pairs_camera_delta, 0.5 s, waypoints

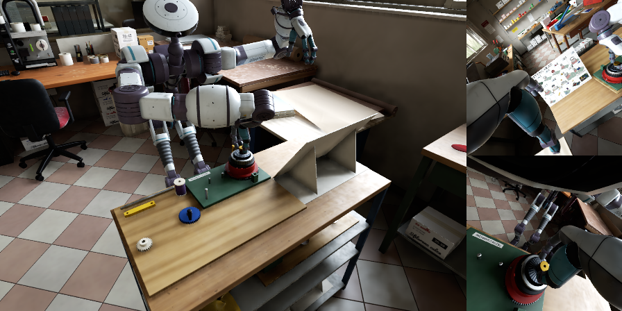R 36 -37 1117, 3 83 56, -45 -49 75, 29, tips 21 33 153, 34 83 155, 9 82 154. L 306 -465 1265, 0 83 56, -49 -49 72, 119, tips 21 14 152, 30 -130 154, 6 -130 154. Base. Camera 746, 0 -83 -56

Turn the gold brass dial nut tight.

R: position x=+0 y=+0 z=-1 rotation rx=-0.6 ry=-2.9 rz=-0.8 grip=-10 thumb thumb_x=+0 thumb_y=+0 thumb_z=+0 index index_x=+0 index_y=-10 index_z=+0 middle middle_x=+0 middle_y=-10 middle_z=+0 | L: position x=-1 y=+0 z=+0 rotation rx=-0.1 ry=+0.0 rz=+0.0 | base forward=+0 left=+0 turn_left=+0.0
